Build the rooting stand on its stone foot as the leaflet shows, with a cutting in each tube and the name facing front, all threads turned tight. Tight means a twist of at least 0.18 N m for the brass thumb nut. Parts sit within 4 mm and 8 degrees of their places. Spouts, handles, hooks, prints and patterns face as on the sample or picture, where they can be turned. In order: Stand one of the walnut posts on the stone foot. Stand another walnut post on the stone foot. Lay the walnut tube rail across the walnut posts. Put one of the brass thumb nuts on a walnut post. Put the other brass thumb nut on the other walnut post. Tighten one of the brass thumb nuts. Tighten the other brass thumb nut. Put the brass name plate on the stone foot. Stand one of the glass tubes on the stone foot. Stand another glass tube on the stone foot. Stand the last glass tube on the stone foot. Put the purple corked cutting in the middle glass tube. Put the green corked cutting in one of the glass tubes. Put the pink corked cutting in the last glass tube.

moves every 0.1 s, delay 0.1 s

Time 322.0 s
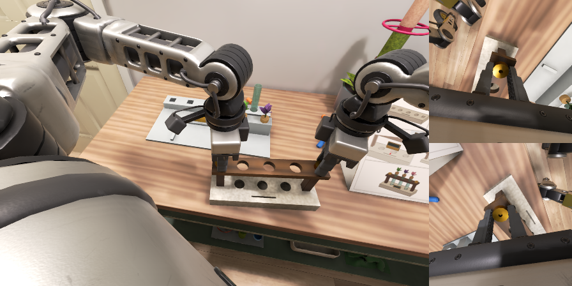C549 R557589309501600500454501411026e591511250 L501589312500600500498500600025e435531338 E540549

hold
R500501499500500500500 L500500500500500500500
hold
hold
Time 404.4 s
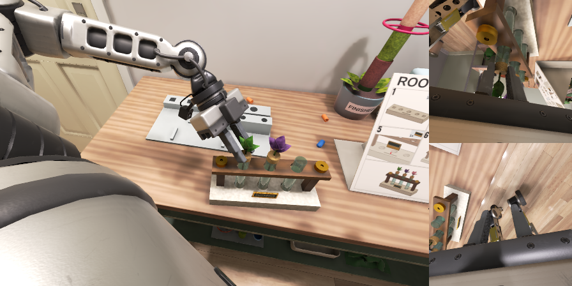C549 R578565271500600500551500414036e612504208 L515581310553573456564500577040e416524329 E540549

hold
hold
hold
L496494503
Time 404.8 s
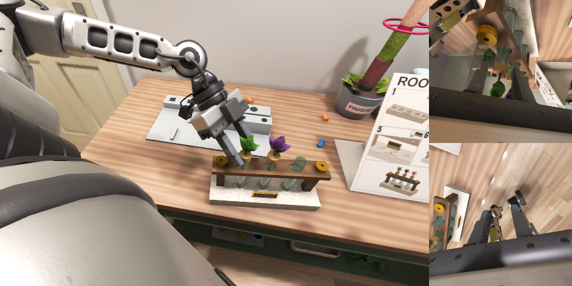C549 R578565271500600500551500414036e612504208 L515582310552573456564500577040e416524329 E540549

L491487507
L487482511
L485480513501500500504
L486484516506502500500
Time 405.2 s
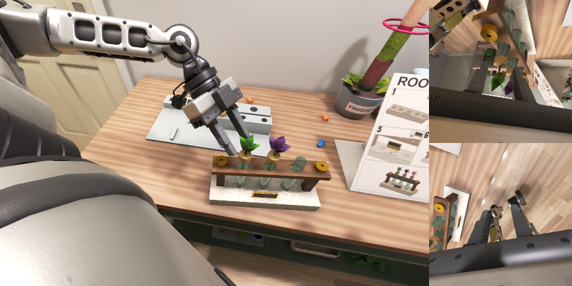C549 R578565271500600500551500414036e612504208 L510575314553573457564500577040e412525326 E540549

L488491519514505500500
L490501525525509500500
L492510531534512501500
L495516534539515503500
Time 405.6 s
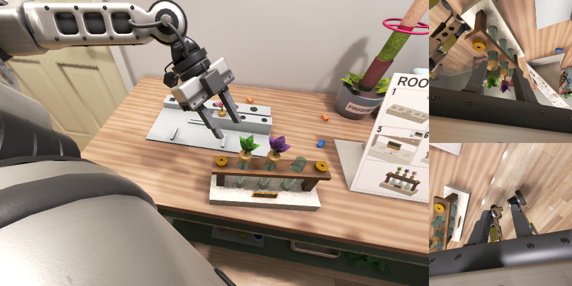C549 R578565271500600500551500414036e612504208 L505573324549583474571479567044e408526323 E540549

L496518536541516506500
L496519537541517509500
L496518537540517512500
L495518536539517515500e518495512
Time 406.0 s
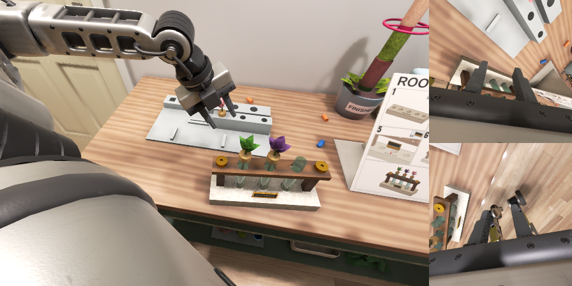C549 R578565271500600500551500414036e612504208 L503581340538591518587458526044e410525325 E540549

L495517536538516518500e520497514
L496516535536515520500e526502516
L498515533533513520500
L500513527525509516500
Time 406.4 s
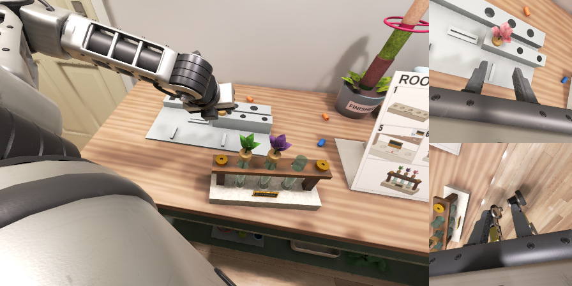C549 R578564271500600500551500414036e612503208 L501588357521575563598488482044e422524332 E540549

L502513520516505510500e519510510
L502512516507502505500
L501511512502500502500
L501506507
